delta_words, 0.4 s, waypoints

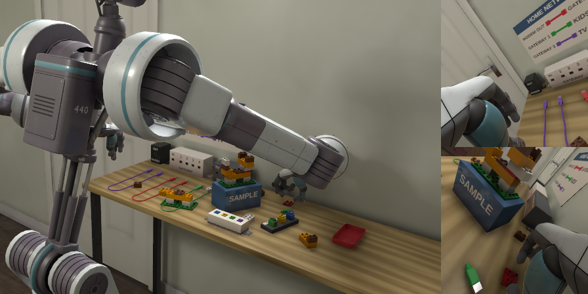R 302 743 1693, 3 100 5, -77 -1 64, 24, tips 24 27 133, 25 89 135, 8 55 93. L -384 622 1800, 5 94 33, -15 33 -93, 30, tips 21 -33 153, 30 -83 155, 6 -83 155. Base. Camera 1547, 2 31 95, 100 -5 0

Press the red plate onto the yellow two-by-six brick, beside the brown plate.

R down 24 away 4 tipnear 3 tipleft 1 close 1t500500500i500500500m500500500 L right 0 tipaway 0t500500500i500500500m500500500 B500500500
